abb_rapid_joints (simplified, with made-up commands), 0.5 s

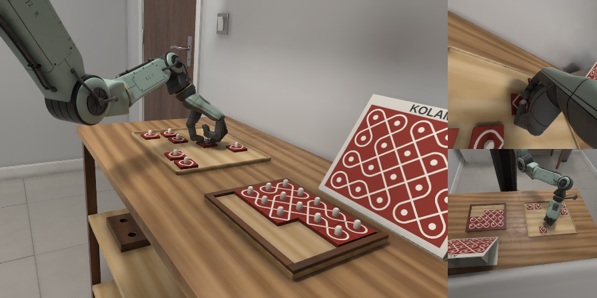R joints -24 28 76 -33 -86 60, 703 164 11, 0 0 -100, 78 -63 0, 6, tips 22 38 128, 24 74 131, 8 52 89, -13 48 79. Torso joints 583. Base. Camera 13 -619 340, 66 68 -31, 73 -68 7
MoveAbsJ [-23.9,27.8,76.1,-32.8,-85.7,60.2], v10, fine, tool0;
g_MoveTo 5.9;
Set_thumb [22.0,38.3,128.3];
Set_index [23.6,74.5,130.8];
Set_middle [8.1,52.2,89.2];
Set_ring [-13.3,48.1,79.4];
Set_torso [583.4];
Set_base [0.0,0.0,0.0];

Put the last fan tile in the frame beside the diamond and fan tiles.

MoveAbsJ [-23.8,27.8,75.9,-32.8,-85.6,60.3], v10, fine, tool0;
g_MoveTo 0.0;
Set_thumb [22.0,41.3,128.4];
Set_index [24.0,66.5,130.7];
Set_middle [8.1,52.1,89.0];
Set_ring [-13.3,48.1,79.5];
